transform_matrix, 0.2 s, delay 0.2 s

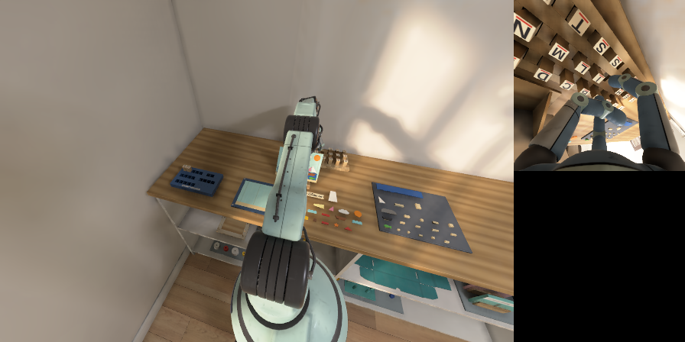R -85 -733 84, -33 -10 -94, -90 -28 34, 35, tips 0 28 102, 21 12 147, -21 12 147. Base. Head -73 46. Camera -8 133 728, 20 -67 -72, -96 -28 0
matrix: 0.301 -0.895 -0.329 -0.085 -0.954 -0.283 -0.101 -0.733 -0.003 0.344 -0.939 0.084; gripper: 0.035; thumb: 0.000 0.028 0.102; index: 0.021 0.012 0.147; middle: -0.021 0.012 0.147
base: 0.000 0.000 0.000
head: -1.283 0.800

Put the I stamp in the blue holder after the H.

matrix: 0.301 -0.895 -0.329 -0.085 -0.954 -0.284 -0.102 -0.733 -0.002 0.344 -0.939 0.051
head: -1.281 0.800
